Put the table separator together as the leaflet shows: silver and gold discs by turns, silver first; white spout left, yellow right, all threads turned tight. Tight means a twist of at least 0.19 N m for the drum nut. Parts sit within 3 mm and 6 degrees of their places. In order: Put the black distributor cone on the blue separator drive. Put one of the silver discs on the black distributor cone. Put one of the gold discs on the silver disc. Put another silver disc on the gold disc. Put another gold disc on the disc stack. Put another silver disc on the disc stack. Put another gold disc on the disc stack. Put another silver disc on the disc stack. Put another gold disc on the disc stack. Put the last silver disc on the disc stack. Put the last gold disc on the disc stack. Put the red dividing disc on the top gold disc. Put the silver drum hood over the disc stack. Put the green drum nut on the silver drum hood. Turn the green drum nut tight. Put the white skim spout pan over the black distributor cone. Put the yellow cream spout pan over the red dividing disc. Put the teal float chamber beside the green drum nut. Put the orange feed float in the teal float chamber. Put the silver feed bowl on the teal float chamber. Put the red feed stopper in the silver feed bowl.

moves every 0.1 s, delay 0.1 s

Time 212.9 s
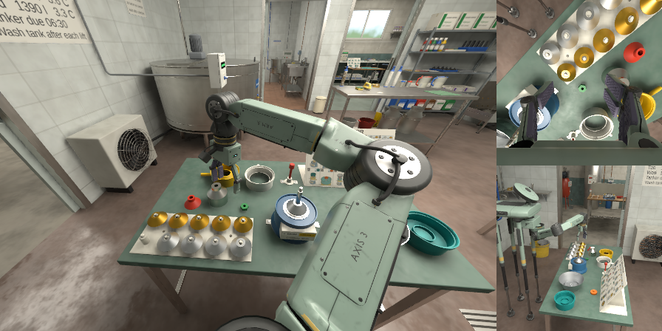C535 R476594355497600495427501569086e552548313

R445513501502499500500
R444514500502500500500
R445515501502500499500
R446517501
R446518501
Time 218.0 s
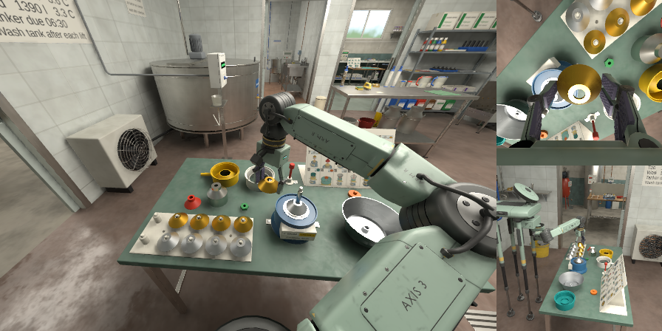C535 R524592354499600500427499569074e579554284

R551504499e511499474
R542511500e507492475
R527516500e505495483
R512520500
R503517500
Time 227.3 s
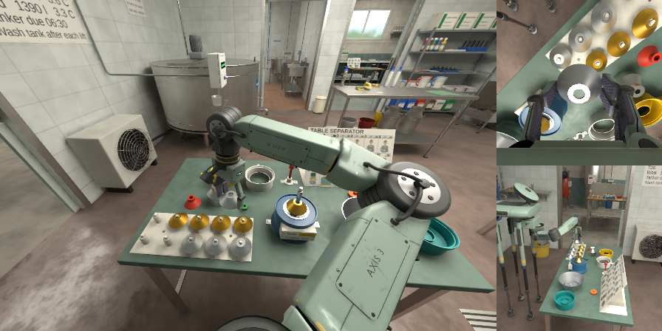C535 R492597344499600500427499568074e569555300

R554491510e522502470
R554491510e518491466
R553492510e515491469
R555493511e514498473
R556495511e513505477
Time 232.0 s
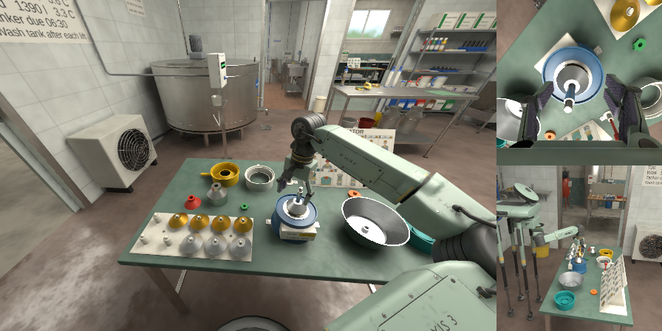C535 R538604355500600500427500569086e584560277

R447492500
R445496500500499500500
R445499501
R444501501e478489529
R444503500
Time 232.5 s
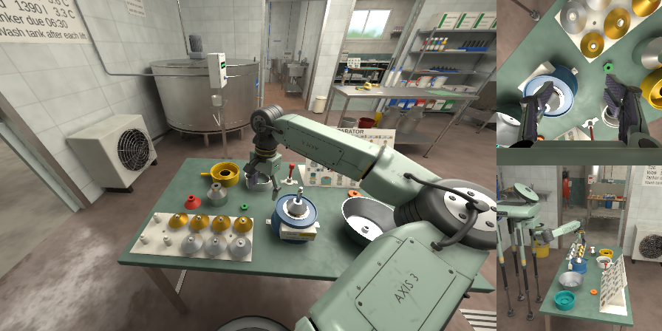C535 R507600355500600500427500568086e572552294

R446504500
R447505500
R447506500
R446507500
R445507501e465506533
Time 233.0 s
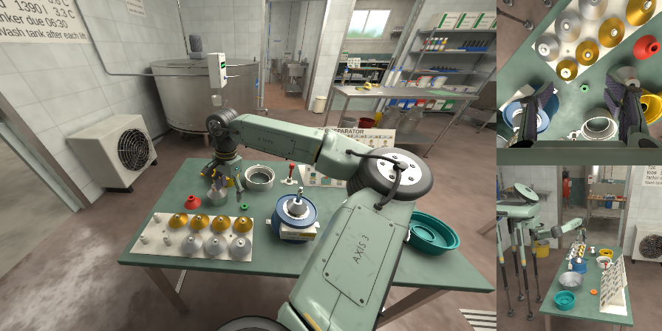C535 R478603354501600500427501568086e557549310

R445509501e464515534
R447512501
R447514500
R449515500
R449520500
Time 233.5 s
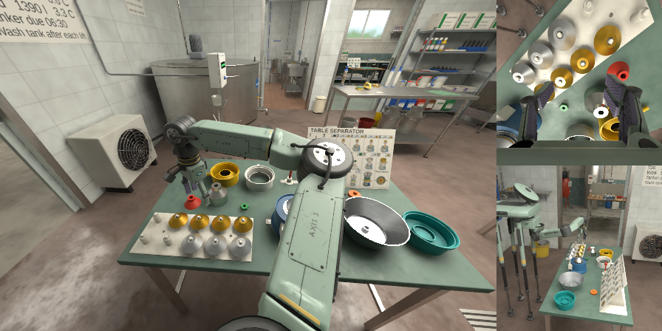C535 R450609354501600500427501568086e535553325

R451526500
R458533501
R465538500
R478544500
R489547501
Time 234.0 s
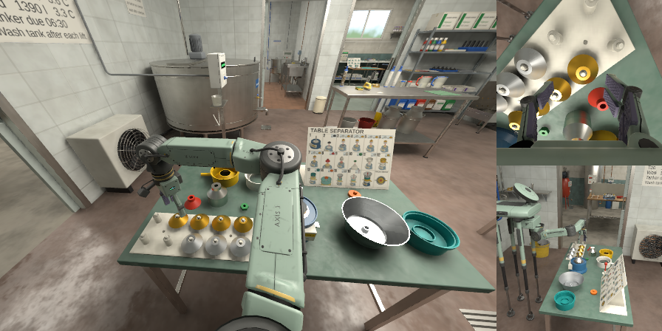C535 R430627354501600500427501568086e517561333

R497542501
R500530500
R501515500
R501505500
hold
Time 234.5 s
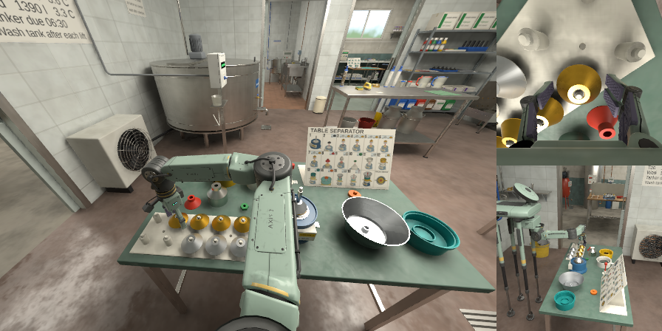C535 R429641354500600500427500568086e516568334

hold
R500500500500500500484
hold
hold
hold
hold
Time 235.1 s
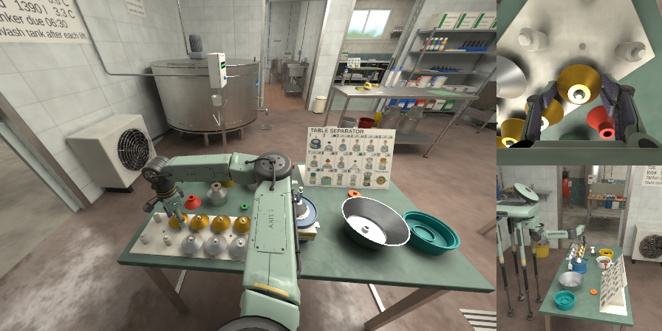C535 R429641354500600500427500568075e517568334

hold
R500498500500500500494
R500487501
R501473501
R506460500
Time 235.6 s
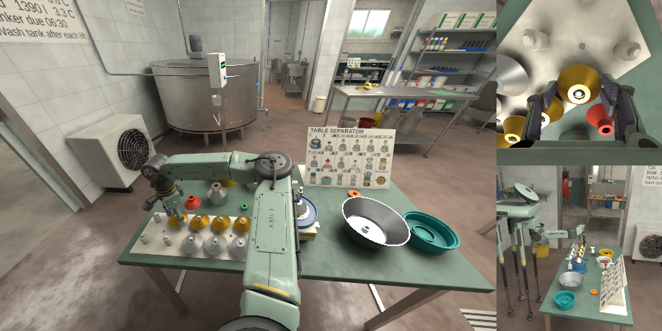C536 R429637354500600500427500568074e517567334

R512454500
R523455500
R534460500
R542467499
R547471499
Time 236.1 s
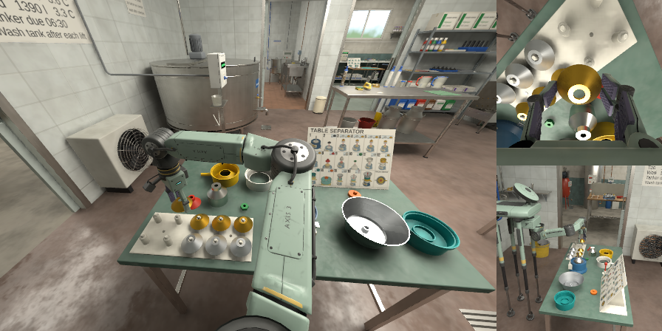C535 R443613354500600501427499568074e530555328

R549476500
R550480500
R553482500
R553484500
R552486500
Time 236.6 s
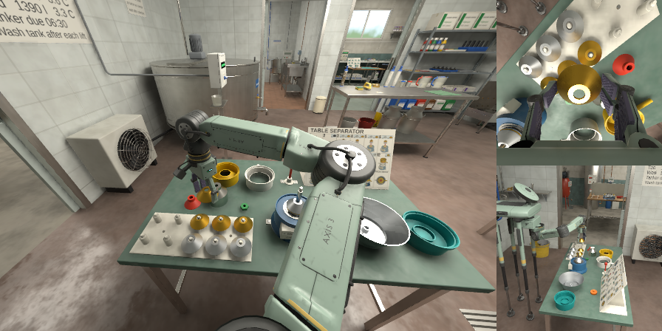C535 R469602354500600500427499568074e551552316

R552488500
R553489500
R554489500
R555489500
R554490500
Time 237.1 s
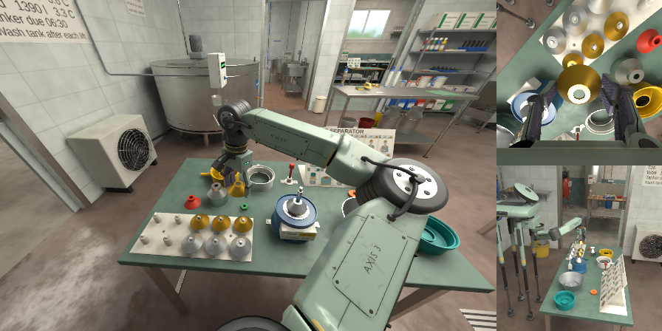C535 R494597354499600500427499568074e565553304

R553491500
R553492500
R553493500
R554495499e515495469
R555497500e512489467
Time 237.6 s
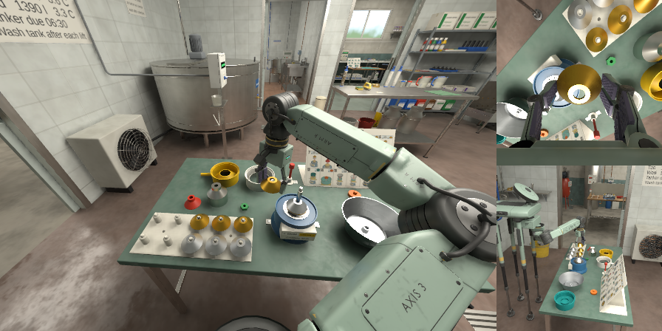C535 R523593354499600500427500568074e577556289

R552500500e510494472
R543507500
R531514500
R516519500
R505519500
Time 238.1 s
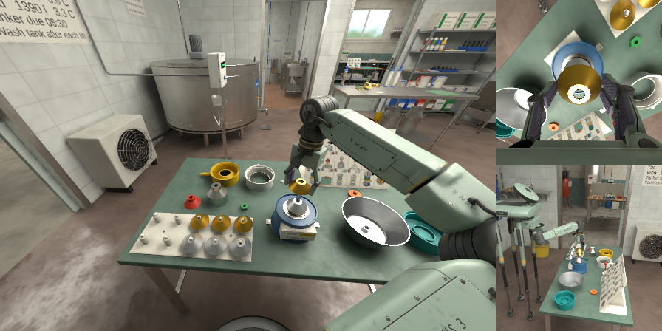C535 R545597355500600500427500568074e584557276

R500512500
hold
hold
R500503500
R500506500
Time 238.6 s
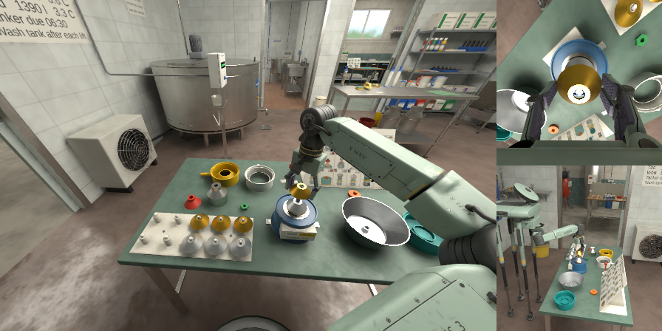C535 R545600355500600500427500568074e584558275

R500509499
R499510499
R500510500
R500510501
R500506500
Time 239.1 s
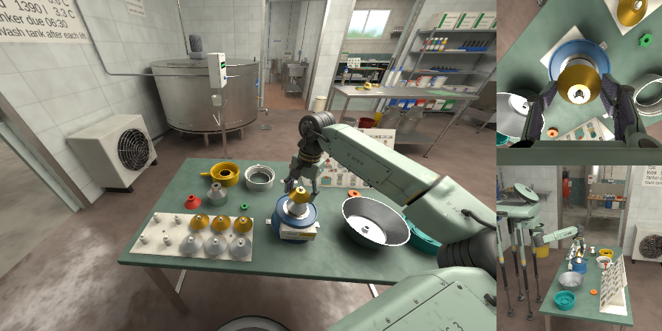C535 R545605354500600500427500568074e585561275

hold
R500500500
hold
R500502500
R500508500
R500516500
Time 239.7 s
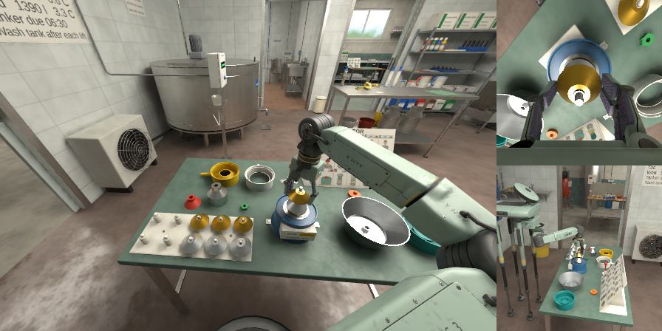C535 R545606354500600500427500568074e585562275

R500522500
R500523500
R500518500
R500512500
R500505500
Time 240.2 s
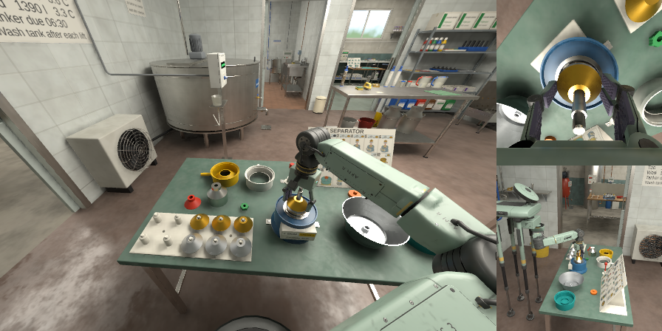C535 R545616354500600500427500568074e586566275

hold
R500500500
hold
R500500500500500500512
hold
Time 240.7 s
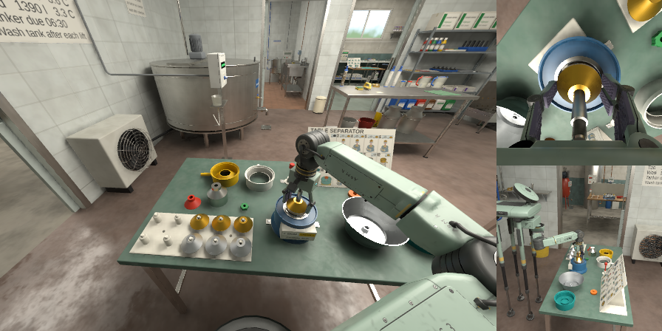C535 R545617354500600500427500568075e587567275

hold
hold
R500498500
R500486500
R498471500
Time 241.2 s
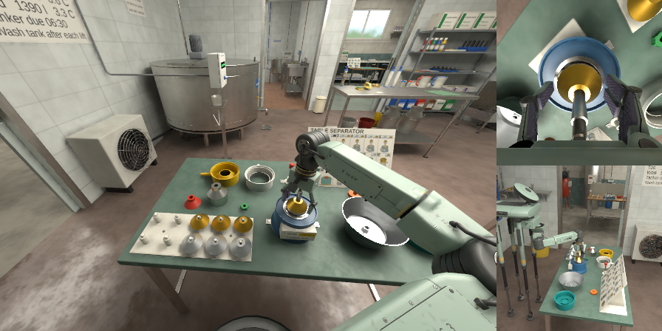C536 R545615354500600500427500568086e586565275

R490459498
R481455495
R466463491
R453477489
R446493487
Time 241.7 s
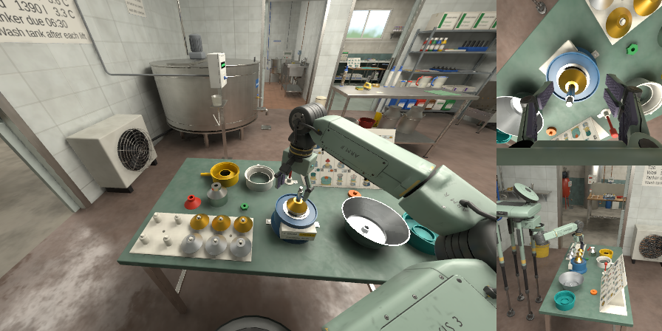C535 R532597351500600500427500568086e582555278

R443501486
R444507486
R444510487
R444513487
R446515487e480492527
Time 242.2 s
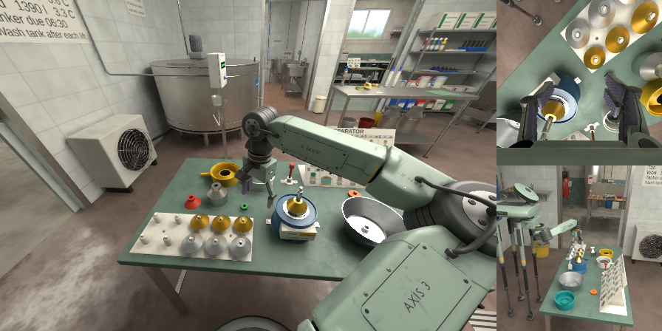C535 R503600344501600500427500568086e574551290

R446517487
R446517487e476504535
R447519487e473515540
R448521488
R448523487
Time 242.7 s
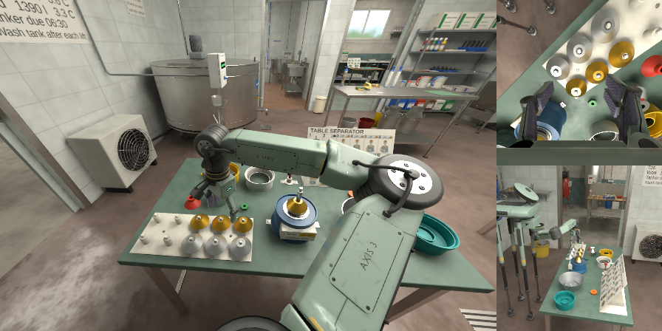C536 R474610336501600500427501568086e560552309

R450525488
R453530489
R457535490
R469542493
R481547496
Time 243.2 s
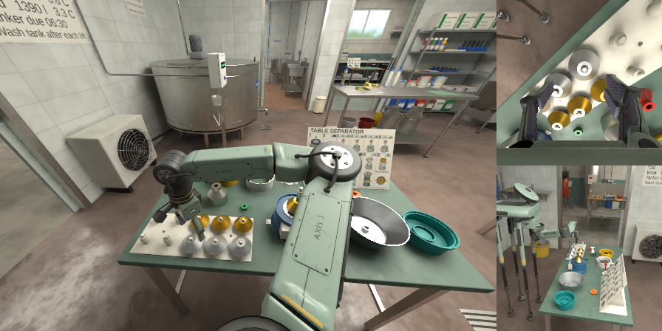C535 R452627331501600500427501568086e541556324

R493543499
R498532500
R500517500
hold
hold
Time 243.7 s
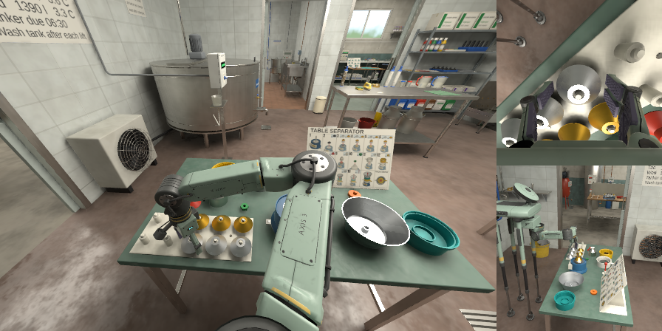C535 R450641330500600500427500568086e538562327

hold
R500500500500499500484
hold
R500500500500500500500
hold
hold
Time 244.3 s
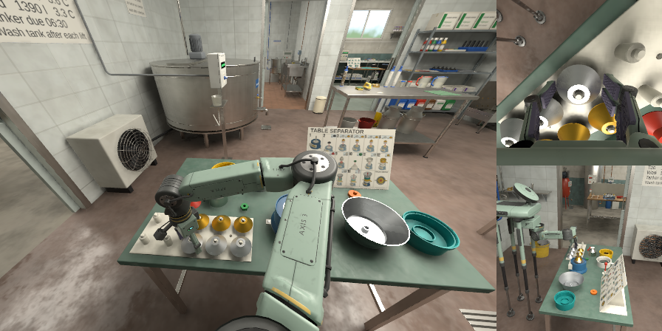C535 R450641330500600500427500568075e538562327

hold
R500500500500500500493
R500500500500500500504
R500498500
R500486500
R501471500
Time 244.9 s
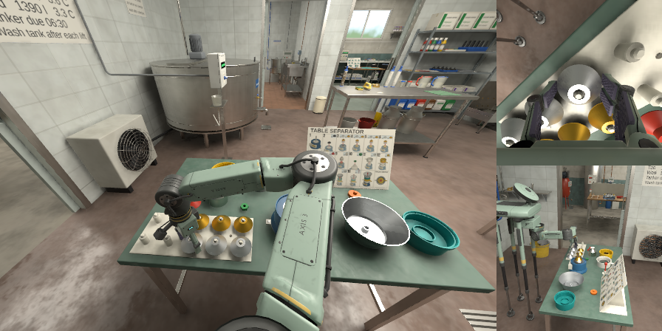C536 R450639330500600500427500568074e539561326

R506458501
R513452503
R524452506
R534457509
R543464511
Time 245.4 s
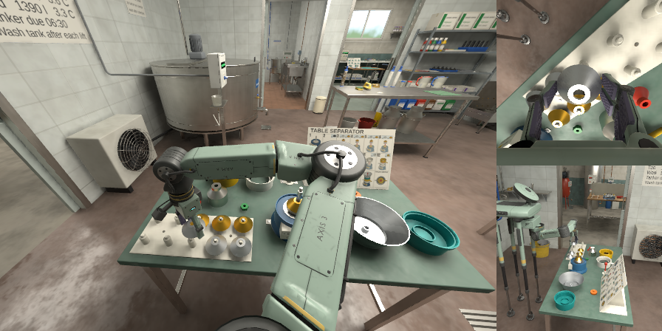C535 R459615332500600500427499568074e548552318

R548470512
R551475512
R552478512
R553481513
R553484513
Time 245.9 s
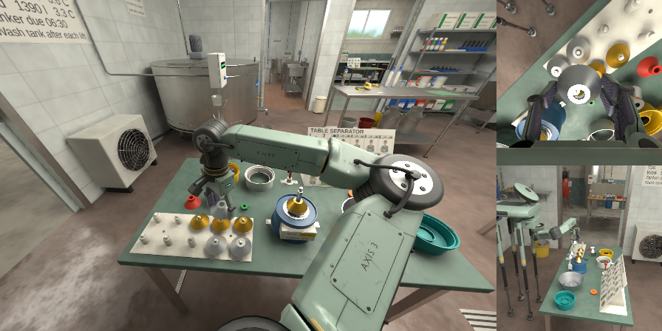C535 R485602339499600500427499568074e567552302

R554486514
R554487513
R555488514
R555488514500501499500
R555490514e512496474
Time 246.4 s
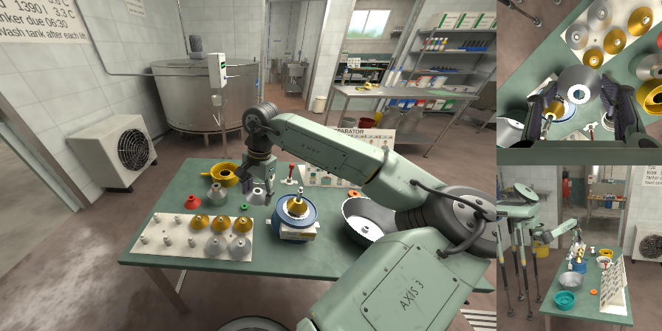C535 R513595346499600500427500568074e578556287

R555491513e509488472
R556493513e508493476
R554497513e508502483
R545506511
R533514509
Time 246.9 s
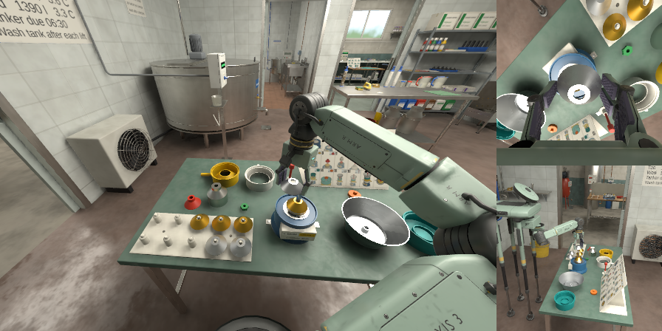C535 R539592353500600500427500569074e582554278

R518519505
R506520502
R499513500
hold
hold
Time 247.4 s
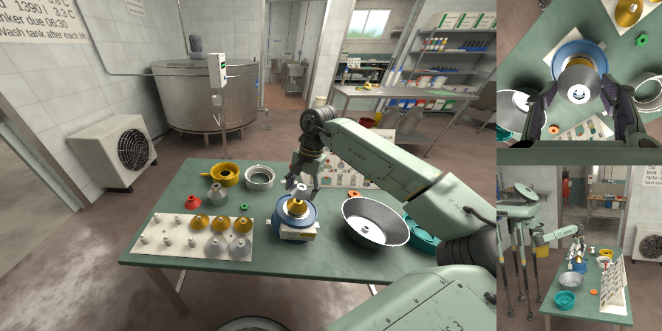C535 R545600354500600500427500568074e584559276

hold
R500503500
R500506501
R500509501
R499510500
R499510499
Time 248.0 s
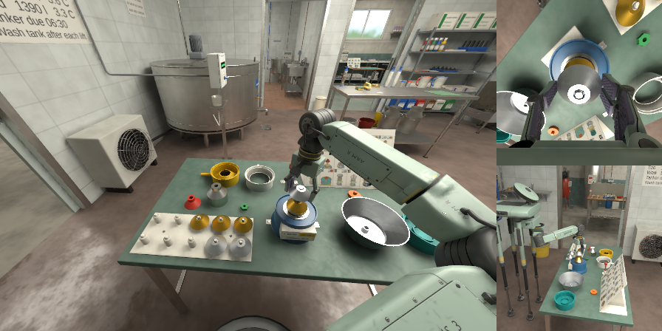C535 R545604355500600500427500569074e585561276

R500509500
R501506500
hold
R500504500
hold
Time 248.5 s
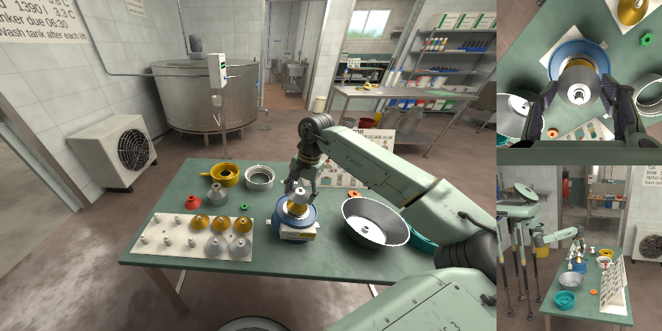C535 R545606355500600500427500569073e585562276

R500502500
R500497500
R500492500
R500492500
hold
hold
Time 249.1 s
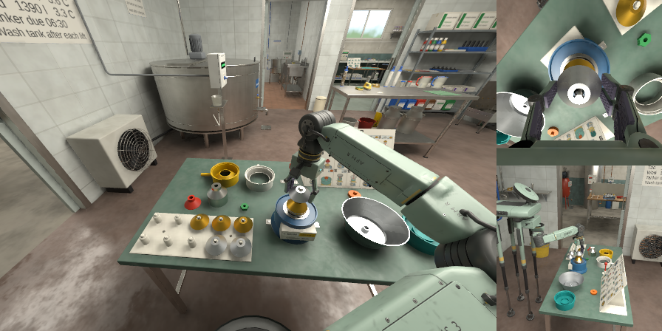C535 R545603354500600500427500569073e585561276

hold
R500500500499500502500e499497500
R500501500498500503500e498493500
R500501500497500503500e498492499
R500501500497500503500
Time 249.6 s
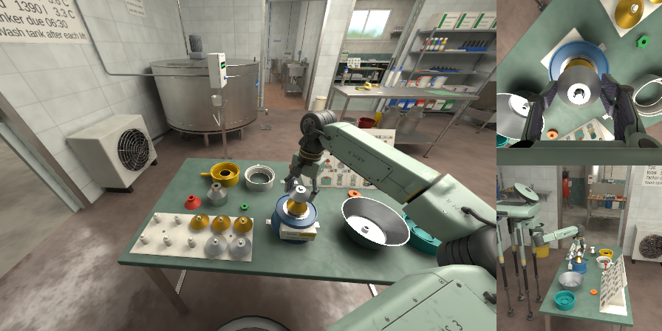C535 R545604354497600497427500568073e584558276

R500501500497500503500e498497502
R500502500497500503500
R500501500497500502500
R500502500497500502500
R500505500
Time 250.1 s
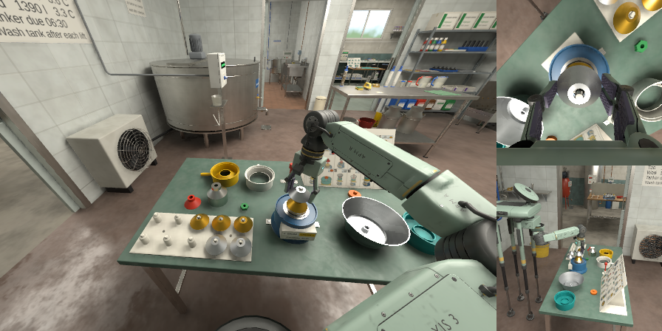C535 R545604354492599492427500568073e584558277

R500508500
R500506500
hold
hold
R500513500
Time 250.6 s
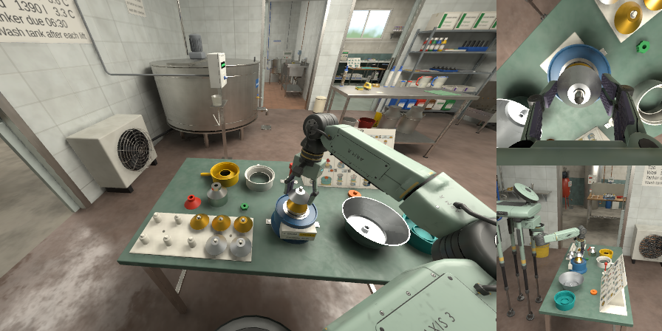C535 R545606354492599491427500569073e584559277

R500526500
R500528500500500501500
R500520500
R500510500
hold
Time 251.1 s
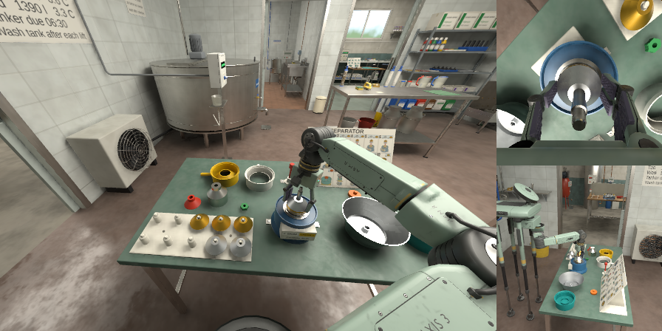C535 R545616355491599491427500569073e585564277

hold
R500502500500500500513
hold
hold
hold
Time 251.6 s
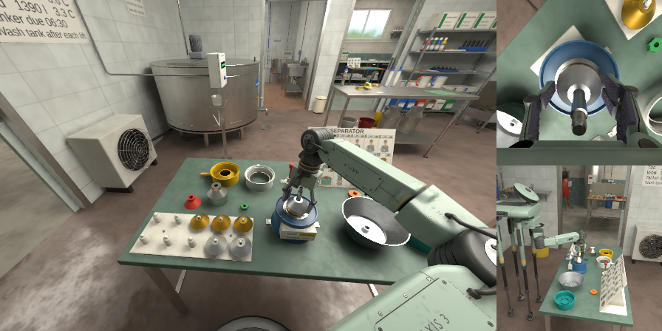C535 R545617354492599491427500569086e585565277

hold
hold
R500493500
R500480500
R493469500
R481463500
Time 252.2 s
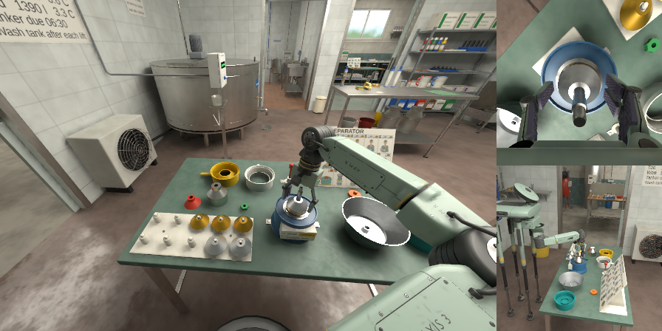C535 R545611354492599491427500569086e584561277

R467469500501500499500
R456481500
R448493500501500499500
R446501500501500498500
R446505499e484490524
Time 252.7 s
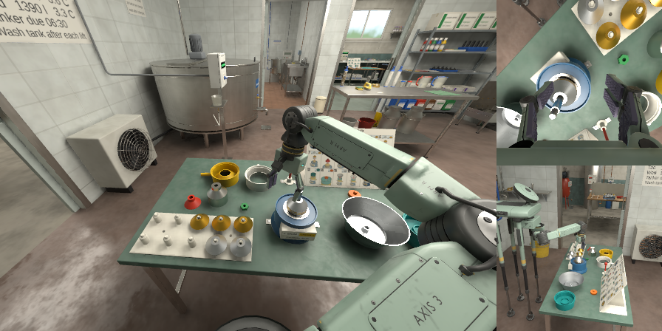C535 R524601354494600493427500569086e578554286

R447508499502499499500
R448510500
R447511500502500499500
R447512500
R447513499501500499500
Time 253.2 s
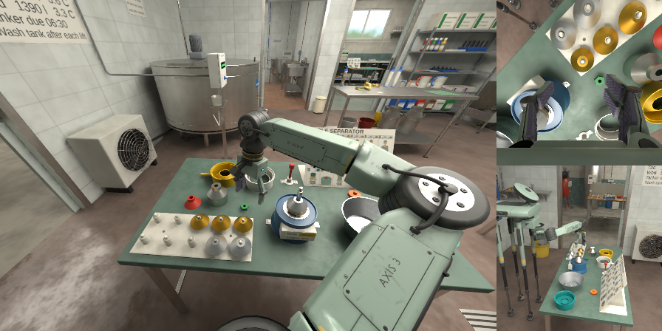C536 R496606354497600496427501568086e567551301

R448514499501500499500e472507533
R449516500502500500500e472516534
R449519500502500500500
R450521500502500499500
R453524500
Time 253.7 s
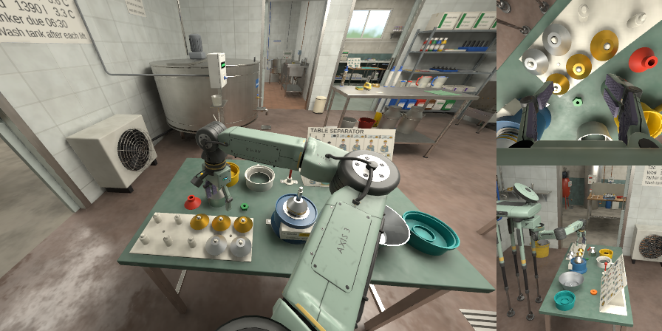C536 R469614353499600498427500568086e550555318

R455530500502499500500
R466537500
R480543500501500500500
R491542500
R497536500
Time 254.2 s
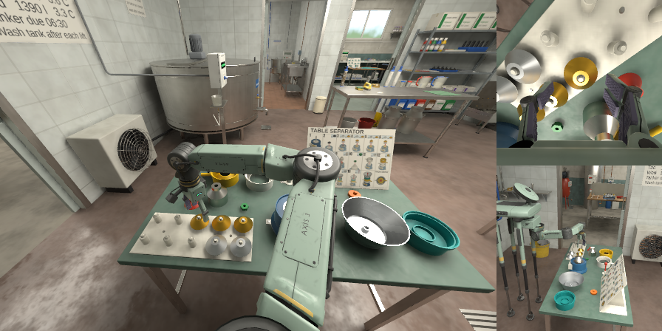C535 R451633353501600500427501568086e537563327

R500522500
R501509500
hold
hold
R500500500
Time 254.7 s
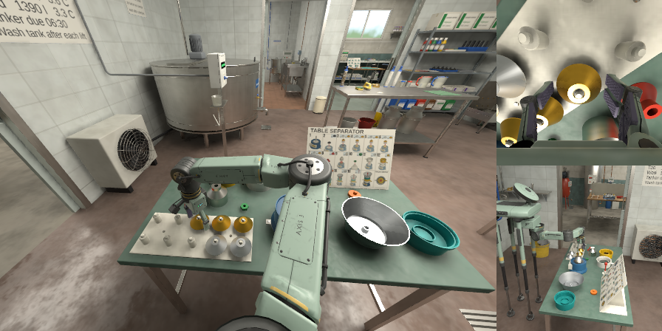C535 R451641353500600500427500568086e537566328

R500500500500500500484
hold
hold
hold
hold
